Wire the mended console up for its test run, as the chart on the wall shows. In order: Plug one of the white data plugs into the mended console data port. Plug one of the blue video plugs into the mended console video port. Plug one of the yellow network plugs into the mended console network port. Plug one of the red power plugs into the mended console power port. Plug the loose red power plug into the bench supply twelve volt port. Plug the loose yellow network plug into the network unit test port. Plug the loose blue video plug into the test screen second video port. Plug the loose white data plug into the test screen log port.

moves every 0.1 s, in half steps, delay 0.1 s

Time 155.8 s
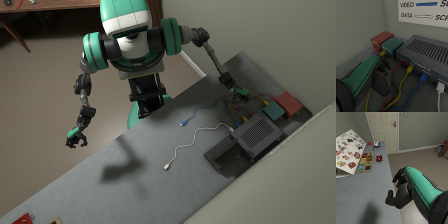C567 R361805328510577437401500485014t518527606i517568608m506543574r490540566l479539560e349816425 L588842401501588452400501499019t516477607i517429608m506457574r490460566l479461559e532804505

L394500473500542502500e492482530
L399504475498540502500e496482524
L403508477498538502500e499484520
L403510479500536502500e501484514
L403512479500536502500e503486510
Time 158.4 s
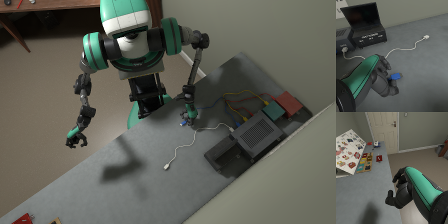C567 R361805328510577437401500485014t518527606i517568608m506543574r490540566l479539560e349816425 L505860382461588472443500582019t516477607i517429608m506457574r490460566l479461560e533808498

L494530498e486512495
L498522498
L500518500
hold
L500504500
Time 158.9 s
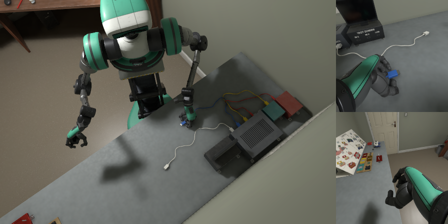C567 R361805328510577437401500485014t518527606i517568608m506543574r490540566l479539560e349816425 L504866381460587472443500582019t517477606i517429608m506457574r490460566l479461560e530810497

L500504500
hold
Lt500497500i500503500
Lt501495500i501505500
hold
Li501505500
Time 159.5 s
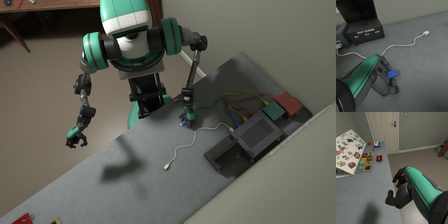C567 R361805328510577437401500485014t518527606i517568608m506543574r490540566l479539560e349816425 L504866381460587472443500582014t518474606i518433607m506457574r490460566l479461560e530810497

Li500505500
Lt499498500i500505500
Lt499497500i500505500
Lt499496500i500502500
Lt500496500i500499500
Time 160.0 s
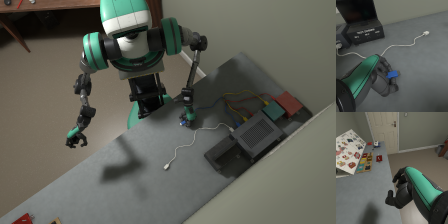C567 R361805328510577437401500485014t518527606i517568608m506543574r490540566l479539560e349816425 L504866381460587472443500582007t518471606i518439608m506457574r490460566l479461560e530811497

Lt499499499i500502499
Lt500497498i501506498m500500498r500500498l500500498
Lt500493497i502509496m500500497r500500497
Lt501492497i502509496m500500497r500500497l501500497
Lt500491497i501510496m500500497r500500497
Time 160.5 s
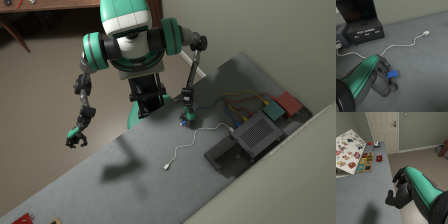C567 R361805328510577437401500485014t518527606i517568608m506543574r490540566l479539560e349816425 L504866381460587472443500582005t518469606i519440607m507457571r490460563l479461557e530811497

Lm500500497r500500497l501499498
Lt500492496m500500497r500500497l500500498
hold
L500500500i502510495m500500497r500499497l500500498
L500484500
L502464500500498500500m500500497r500499498l500499498
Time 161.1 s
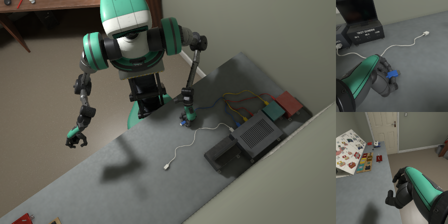C567 R361805328510577437401500485014t518527606i517568608m506543574r490540566l479539560e349816425 L504866381461588472443500582005t518468607i518440608m507457566r490460559l479460554e530810497

L510450495500488500500t499495497i501508496r500499498l500499498
L517448489500474502500t499498498i501506497m500499498
L525456484498460504500r499499499l500499499
L531466480496452504500t499497498r499498499
L534472476496448502500t499496498i501507497m500499500e425542479
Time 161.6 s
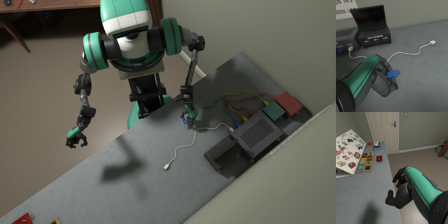C567 R361805328510577437401500485014t518527606i517568608m506543574r490540566l479539560e349816425 L509855378466586463427500568006t518468606i518440608m507456563r490458556l478459551e521815497

L534472476498446502500t500495497i502508496e428542465
L534474476498446502500t500494497i502509495e429540455
L532478476498446502500t500493496e435536448
L532482474498446502500t500492496i501511494e464526437
L534488474500448502500m500500499e481520431
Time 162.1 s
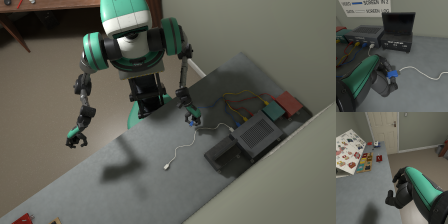C567 R361805328510577437401500485014t518527606i517568608m506543574r490540566l479539560e349816425 L518848372485585449404499527006t518468606i518440608m507455563r490457556l478458551e506825486

L536498474502448502500t500494497i502509495e495516425
L534506474502446502500t500495497i502508496e507512420
L534514474504446502500t500496497e518506417
L536520474506448502500t500495497e522498415
L538524474506448502500t500494497i501509495e520492413
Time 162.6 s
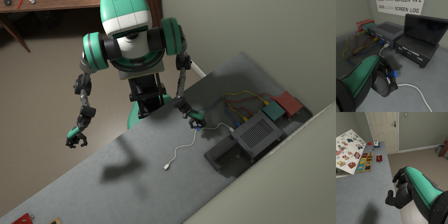C567 R361805328510577437401500485014t518527606i517568608m506543574r490540566l479539560e349816425 L528849365508585448402497479006t518468606i519440608m507455562r490457556l478458551e507827466

L538526474506450502500t500493496i501510494e506490414
L536530472506456502500i502511494e489492421
L532532470504462502500e481490427
L524530472504474500500
L516524477502484500500
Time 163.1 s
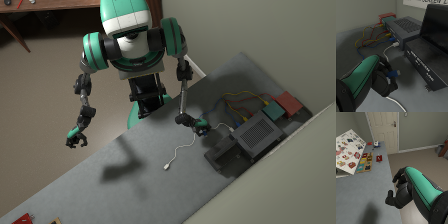C567 R361805328510577437401500485014t518527606i517568608m506543574r490540566l479539560e349816425 L538857358526587459418497443006t518468606i519440608m507455562r490457556l478458551e506824446

L509514487500492500500
Lt500496498i500508496
Lt500498499i500506497
Lm500500501
L500500500
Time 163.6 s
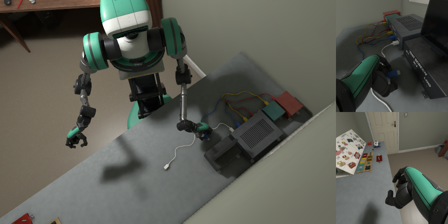C567 R361805328510577437401500485014t518527606i517568608m506543574r490540566l479539560e349816425 L540859356528588461421497438006t518468607i518440609m507455562r490457556l478458551e505823444

hold
hold
hold
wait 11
L511502489502498500500
L524504476502496498500
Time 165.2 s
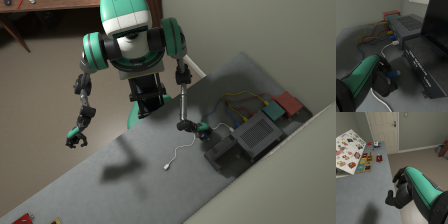C567 R361805328510577437401500485014t518527606i517568608m506543574r490540566l479539560e349816425 L540860356528588461421497439006t518468607i518440609m507455563r490457556l478458551e505823443

L530504468502496498500
L528504468
L524502472502498500500t501497498i501507496
L517500479t501496498i501508496
L509498489t501497498i501507496
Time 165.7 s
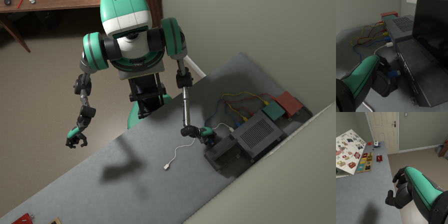C567 R361805328510577437401500485014t518527606i517568608m506543574r490540566l479539560e349816425 L547861348530588463423499436006t518468607i518440608m507455563r490457556l478458551e506819434

Lt500498499i501506497
hold
hold
hold
hold
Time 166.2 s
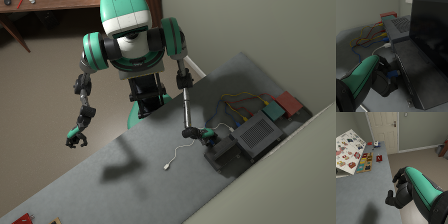C567 R361805328510577437401500485014t518527606i517568608m506543574r490540566l479539560e349816425 L547861347530588463423499436006t518468607i518440608m507455563r490457556l478458551e506819433

hold
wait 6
L502500496
L502500494
L505498492
L504500494
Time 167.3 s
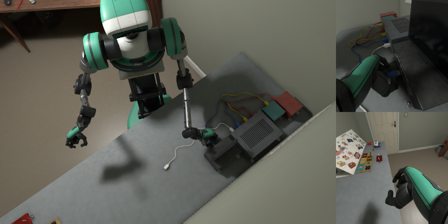C567 R361805328510577437401500485014t518527606i517568608m506543574r490540566l479539560e349816425 L548861346530588463423499436006t518469607i518440608m507455563r490457556l478458551e507818432

L504500494
L505500492
hold
Lt501497498i501507496
Lt501496498i501508495
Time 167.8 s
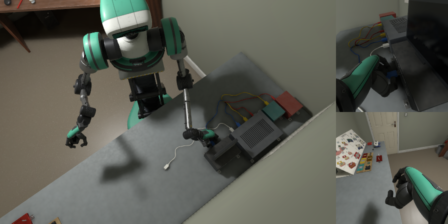C567 R361805328510577437401500485014t518527606i517568608m506543574r490540566l479539560e349816425 L549861345530588463423499436006t518468607i518440608m507455563r490457556l478458551e507817431

Lt501495498i502509495
Lt501494497i502510495
L502498496t501493497i502511494
Lt501490495i502513492
Lt502482490i504519487r500500501
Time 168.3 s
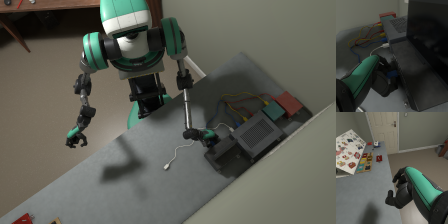C567 R361805328510577437401500485014t518527606i517568608m506543574r490540566l479539560e349816425 L549861345530588463423499436006t518468607i518440608m507455563r490457556l478458551e507817431

L502498494t503477487i505523483
L503498490t503477486
L505496484t503476486i505525482r500500499
hold
hold
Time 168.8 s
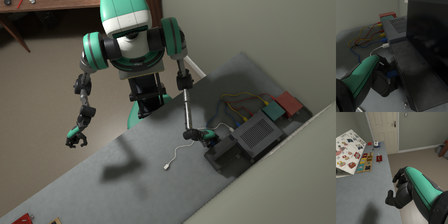C567 R361805328510577437401500485014t518527606i517568608m506543574r490540566l479539560e349816425 L549860344530588464423499436006t517468607i519439608m507455563r490457556l478458551e507817430

hold
hold
hold
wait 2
L503498486
L505496484
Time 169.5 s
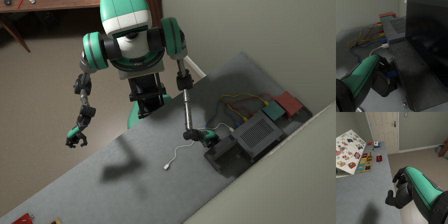C567 R361805328510577437401500485014t518527606i517568608m506543574r490540566l479539560e349816425 L549861344530588464423500436005t517468607i518439608m507455563r490457556l478458551e507817429

L507494478
L510494477
hold
L505498482t505477485i505525482m500500499
hold
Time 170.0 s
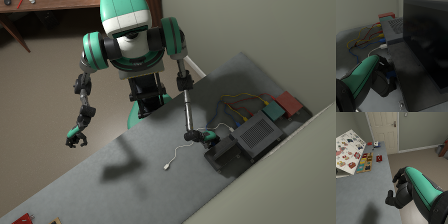C567 R361805328510577437401500485014t518527606i517568608m506543574r490540566l479539560e349816425 L550860343530588464423500436005t515467606i518439609m507455563r490457556l478458551e507815428

hold
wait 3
L501498492
L498498496
L498500500
L498500502
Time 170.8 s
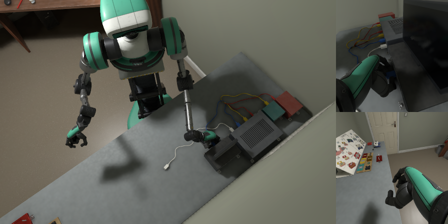C567 R361805328510577437401500485014t518527606i517568608m506543574r490540566l479539560e349816425 L550860343530588463423499436005t515467606i518439609m507455562r490457556l478458551e507816428

L498500502
hold
L498500502500500500500
hold
Lt504482490i503520487
L500500498t501493497i501508497
L502500496t499500500i500499500
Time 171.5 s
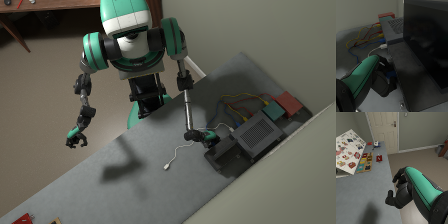C567 R361805328510577437401500485014t518527606i517568608m506543574r490540566l479539560e349816425 L550860343530588463423499436005t516467607i519439609m507455562r490457556l478458551e507816429

Lt499502500
Lt500503500i500498500
Lt501503501i500498500
L500498502t500505500i499494499m500501502r500501501l500501501
L493480510t501507500i499491499m500501506r500500503l501502503
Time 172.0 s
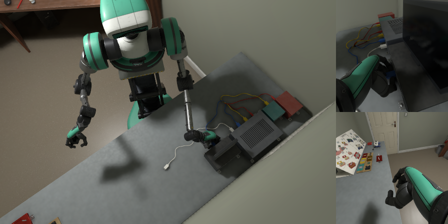C567 R361805328510577437401500485014t518527606i517568608m506543574r490540566l479539560e349816425 L551860342530588463423499436010t515471607i519436609m507455562r490457556l478459551e507816429

L485460517i498494499r500501504l501502505
L475446520500506500500m500500506r500503504e506512524
L463444518500512500500t501501500m500500506r500502504
L442452504500530500500r500502504l500500502
L420464491500546500500m500500503r500500502
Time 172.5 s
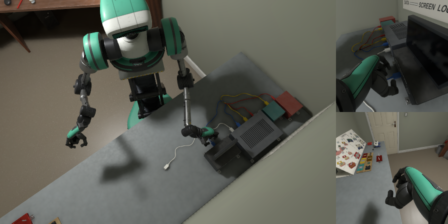C567 R361805328510577437401500485014t518527606i517568608m506543574r490540566l479539560e349816425 L544849346527588461419499441019t516477607i517429608m507456572r490460562l479461556e507819435

L409474482500556500500r500500502l500500502
L405478476498560500500r500500502e520508529
L406486470498564500500r500500502l501500502e535500520
L408494466498564500500e529498514
L410502462500564500500e507502509
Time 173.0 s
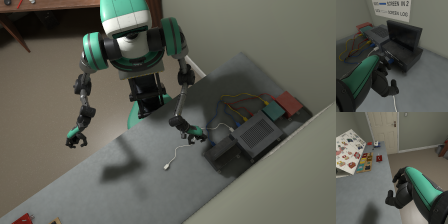C567 R361805328510577437401500485014t518527606i517568608m506543574r490540566l479539560e349816425 L519844340505588452401500490020t516477607i517429608m507456574r490460566l479461559e512821442

L413508456500564500500e500502502
L417514448498562502500
L422520445498562502500
L426526443498562502500
L432528445498558502500
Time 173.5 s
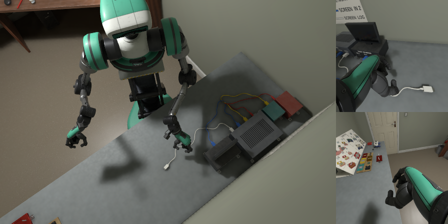C567 R361805328510577437401500485014t518527606i517568608m506543574r490540566l479539560e349816425 L496847328479588457410500544020t516477607i517429608m507456574r490460566l479461559e512820439

L445522456498546502500
L462514467498534500500
L479506483498518500500
hold
L500500500
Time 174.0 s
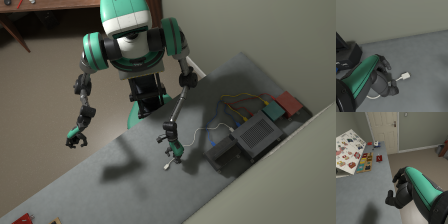C567 R361805328510577437401500485014t518527606i517568608m506543574r490540566l479539560e349816425 L485851320467588465428500569020t516477607i517429608m507456574r490460566l479461559e512818435

L502500500500500502500
hold
hold
L491510489e497494488
L479522479500498500500e494488474
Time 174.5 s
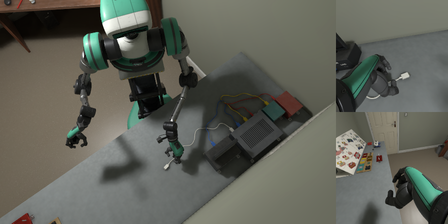C567 R361805328510577437401500485014t518527606i517568608m506543574r490540566l479539560e349816425 L485852320466587465428500570020t516477607i517429608m507456574r490460566l479461559e512818434

L472530468500496498500e486482463
L470534466500496498500e474484462
L474534470500496500500
L481532481
L489530489
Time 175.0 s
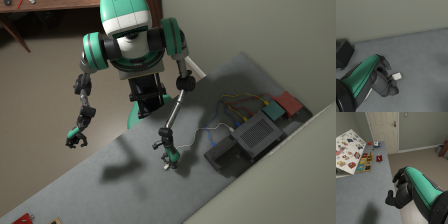C567 R361805328510577437401500485014t518527606i517568608m506543574r490540566l479539560e349816425 L478860312467587464426500567020t516477607i517429608m507456574r490460566l479461560e506814426

L496528496
L498524500
L500518500
hold
L500504502
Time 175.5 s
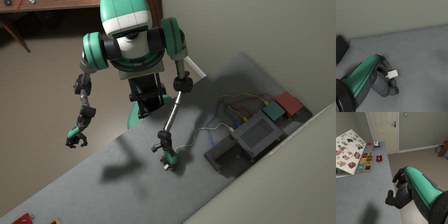C567 R361805328510577437401500485014t518527606i517568608m506543574r490540566l479539560e349816425 L477866311467587464426500567020t516477607i517429608m507456574r490460566l479461559e504814425

hold
hold
Lt501495500i501505500
hold
Li500505500
Li500505500
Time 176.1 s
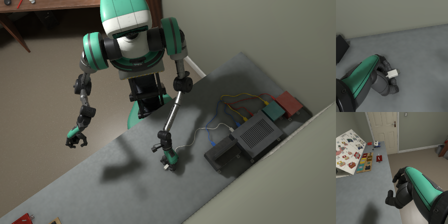C567 R361805328510577437401500485014t518527606i517568608m506543574r490540566l479539560e349816425 L477866311467587464426500567014t518474606i518433608m507456574r490460566l479461559e504814425

Li501505500
Lt500498500i501505500
Lt500497500i501505500
L500502500t499496500i500505500
Li499500500
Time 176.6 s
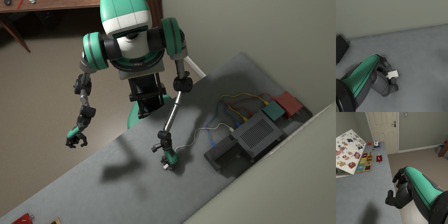C567 R361805328510577437401500485014t518527606i517568608m506543574r490540566l479539560e349816425 L477866311467587464426500567008t518471607i519440608m507456574r490460566l479461559e504814425

Lt500497498i500503498r500499499
Lt500494497i501506497m500500497r500500497l500500498
Lt501492496i502509495
Lm500500497r500500497l501500497
Lt500491496i502510495m500500497r500500497
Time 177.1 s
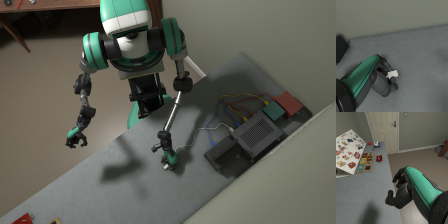C567 R361805328510577437401500485014t518527606i517568608m506543574r490540566l479539560e349816425 L477866311467587464426500567006t519469606i519440608m507456571r490460563l479461557e504814425

Lm500500497r500500497l501499497
Lm500500497r500500497
hold
L500492500m500500497r500499497l500500498
L500472502
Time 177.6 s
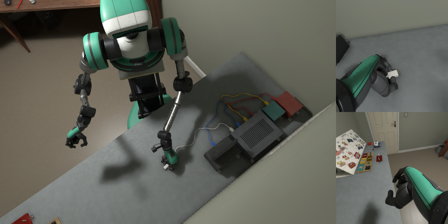C567 R361805328510577437401500485014t518527606i517568608m506543574r490540566l479539560e349816425 L477866311467587464426500567005t518468607i519440608m507456567r490460559l479460554e504814425

L503454508500494500500t500493497i501510496m500500497l500500498
L512448523498484500500t500496498i501507497m500499497r500499498l500499498
L525450540498470502500t500497498l500499499e520512525
L538458555496456502500t500496497r499499499e532508526
L546464563496448502500t499495497i501508496r499498500l500499500e537504523
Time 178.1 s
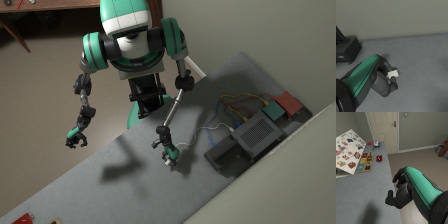C567 R361805328510577437401500485014t518527606i517568608m506543574r490540566l479539560e349816425 L482854319475586457414500551006t518468607i518440608m507455563r490459556l478459551e509817430

L548468565496446504500t499494496i501509495e524506524
L552470564496444504500t500493496i502510494e508512525
L554474562498444502500t500492496i502511494
L560484562500444502500r500500499
L566494559500444502500
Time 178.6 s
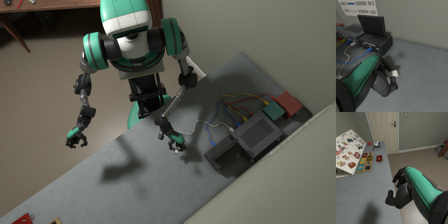C567 R361805328510577437401500485014t518527606i517568608m506543574r490540566l479539560e349816425 L495847333494584447401499510006t518468607i518440608m507455562r490457556l478458551e512819436

L574506555502444502500
L581518552504446502500e499504510
L585526550506446502500e504502506
L585530546508448501500
L576534535506454502500
